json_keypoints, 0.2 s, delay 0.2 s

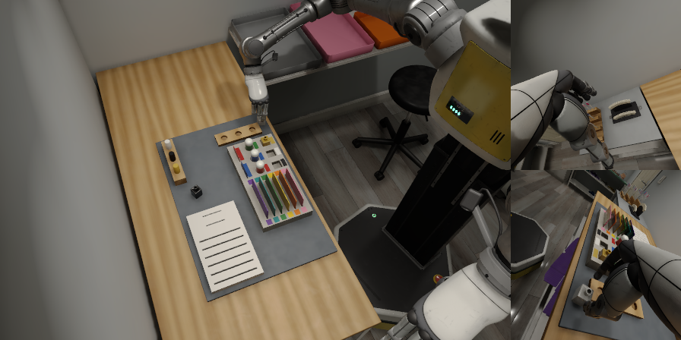R 307 -599 70, 1 3 -100, 43 90 3, 27, tips 14 20 134, 16 81 135, 7 47 80, -11 44 71. L 647 222 557, 0 0 -100, -100 0 0, 104, tips 9 10 133, 25 -112 135, 7 -113 135, -11 -113 131. Base. Camera 920 199 1156, -34 -46 -82, -81 59 0
{"right": {"points": [305.4, -602.4, 189.7, 296.8, -620.0, 69.0, 316.8, -577.5, 70.5], "thumb": [13.6, 20.4, 133.9], "index": [16.1, 80.6, 135.5], "middle": [7.1, 46.6, 80.0], "ring": [-10.8, 43.8, 70.8]}, "left": {"points": [647.6, 222.2, 677.0, 585.5, 222.4, 557.1, 709.2, 222.4, 556.9], "thumb": [8.8, 9.9, 133.1], "index": [24.9, -112.5, 134.8], "middle": [6.5, -112.5, 135.3], "ring": [-11.3, -113.2, 131.3]}, "base": [0.0, 0.0, 0.000]}

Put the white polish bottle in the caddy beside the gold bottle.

{"right": {"points": [302.0, -602.5, 167.8, 295.4, -616.0, 47.3, 312.6, -582.1, 48.5], "thumb": [14.6, 25.4, 133.9], "index": [16.2, 72.2, 135.5], "middle": [7.1, 46.7, 80.1], "ring": [-10.8, 43.7, 70.6]}, "left": {"points": [647.7, 222.1, 677.0, 585.6, 222.2, 557.2, 709.3, 222.2, 556.9]}}
